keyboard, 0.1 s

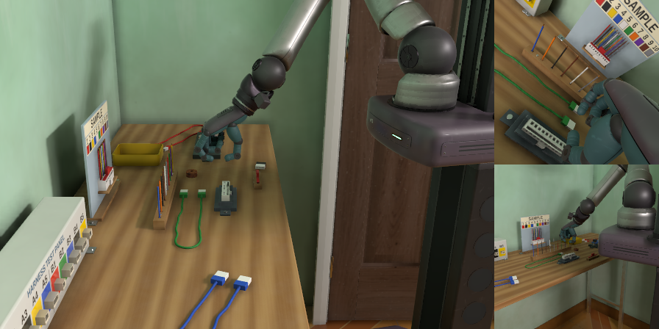R -62 452 1214, -1 100 0, -99 -1 -12, 13, tips 18 27 107, 17 67 108, 7 43 74, -10 40 66, -22 39 59. Base. Camera 548, 0 35 94, 100 -1 0

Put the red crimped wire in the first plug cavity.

> a23 w6 q2
